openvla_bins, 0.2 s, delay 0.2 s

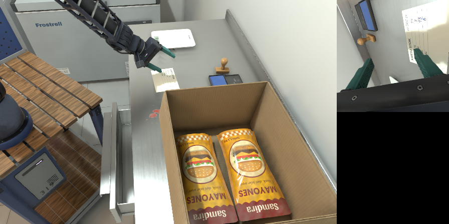R -12 -210 1025, 75 31 59, -64 59 50, 80. Camera 1635, 0 -65 -76

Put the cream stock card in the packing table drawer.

134 139 142 128 128 128 185
